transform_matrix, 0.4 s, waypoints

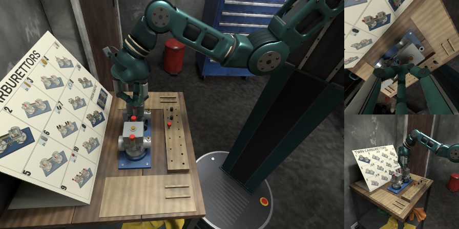R 434 -312 146, 1 0 -100, -93 37 -1, 0, tips 0 -6 153, 6 4 152, -5 3 151. Base. Camera 657 40 520, -52 -46 -72, -72 69 8
matrix: -0.368 -0.930 0.007 0.434 -0.930 0.368 -0.003 -0.312 0.000 -0.008 -1.000 0.146; gripper: 0.000; thumb: 0.000 -0.006 0.153; index: 0.006 0.004 0.152; middle: -0.005 0.003 0.151
base: 0.000 0.000 0.000

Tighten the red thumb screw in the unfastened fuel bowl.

matrix: -0.064 -0.998 0.003 0.435 -0.998 0.064 0.000 -0.313 -0.001 -0.003 -1.000 0.154; gripper: 0.026; thumb: 0.000 0.017 0.138; index: -0.019 -0.011 0.133; middle: 0.020 -0.012 0.132
